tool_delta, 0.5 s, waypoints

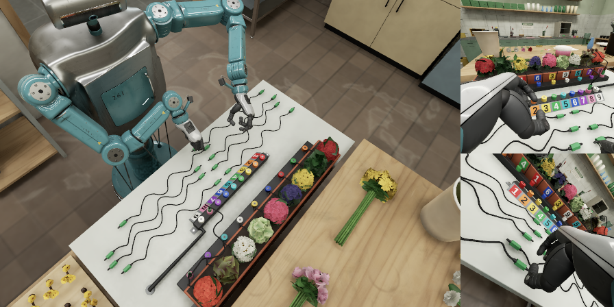R -95 1050 636, -4 100 -4, 68 -1 -74, 12, tips 18 28 106, 18 65 107, 7 44 74. L 74 943 652, -38 74 -56, -80 4 60, 11, tips 17 -29 107, 17 -66 108, 7 -44 74. Base. Camera 1945, 5 87 50, 100 -5 0

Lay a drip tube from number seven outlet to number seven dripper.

R501499510501500500501t500500500i500500500m500500500 L343546394494451506501t500501500i501500500m500500500 B500500500
